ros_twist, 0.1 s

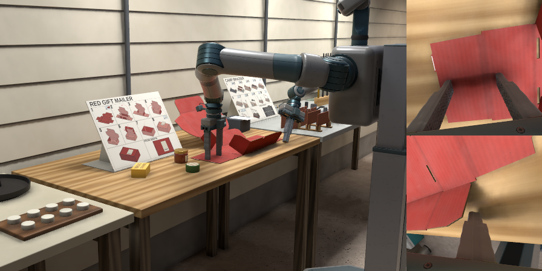R 434 -190 25, -7 56 -83, -54 -72 -44, 0. L 577 227 15, 0 0 -100, 0 -100 0, 76. Base. Camera -546 1949 534, 55 -81 -21, -83 -56 0

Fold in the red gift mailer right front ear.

right_twist: {linear: {x: 0.145, y: -0.012, z: 0.058}, angular: {x: 0.00, y: 0.00, z: 0.00}}
right_gripper: {position: 0.000}
left_twist: {linear: {x: 0.000, y: 0.000, z: 0.000}, angular: {x: 0.00, y: 0.00, z: 0.00}}
left_gripper: {position: 0.076}
cmd_vel: {linear: {x: 0.000, y: 0.000}, angular: {z: 0.00}}
